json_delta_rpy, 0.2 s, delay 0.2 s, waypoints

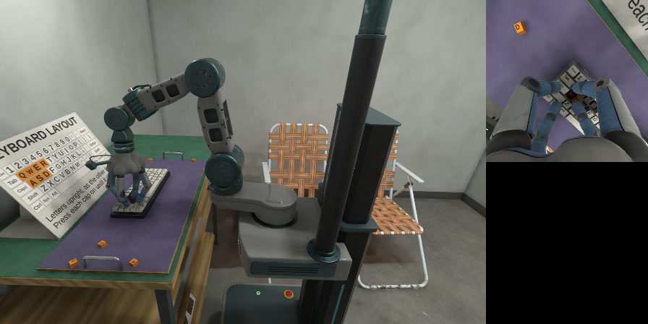R 535 2 62, 0 14 -99, 1 -99 -14, 35, tips 0 -28 158, 27 0 158, 0 26 157, -27 0 157. Base. Camera 161 675 529, 1 -90 -43, -100 -2 2

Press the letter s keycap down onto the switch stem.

{"arm": {"position": {"x": 0.4, "y": 1.5, "z": 7.8}, "rotation": {"roll": -3.1, "pitch": -0.3, "yaw": 0.5}, "grip": 0.23, "thumb": {"thumb_x": 0.0, "thumb_y": -0.4, "thumb_z": 0.0}, "index": {"index_x": -0.2, "index_y": 0.0, "index_z": -0.1}, "middle": {"middle_x": 0.0, "middle_y": 3.0, "middle_z": 2.0}, "ring": {"ring_x": -0.1, "ring_y": 0.0, "ring_z": 0.0}}, "base": {"forward": 0.1, "left": 0.0, "turn_left": 0.0}}
